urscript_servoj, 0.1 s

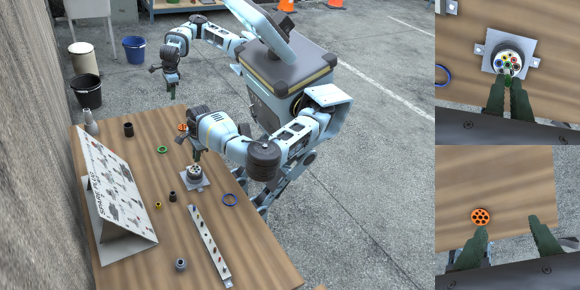R joints 128 72 -106 122 -87 86 -130, 406 -346 166, 0 0 -100, -1 -100 0, 58. L joints 114 27 -96 108 89 -84 82, 442 78 132, 1 0 -100, 2 -100 0, 9. Torso joints 435. Base. Camera 777 828 954, -37 -64 -67, -90 42 8
servoj([2.2312, 1.2513, -1.8460, 2.1261, -1.5235, 1.5031, -2.2673]) # right
rq_move(120) # right
servoj([1.9982, 0.4677, -1.6834, 1.8872, 1.5488, -1.4655, 1.4397]) # left
rq_move(233) # left
set_torso([0.435])
set_base([0.000, 0.000, 0.0000])

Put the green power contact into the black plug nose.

servoj([1.9679, 0.4631, -1.6985, 1.8740, 1.5151, -1.4456, 1.4354]) # left
rq_move(239) # left
set_base([0.000, 0.000, 0.0002])
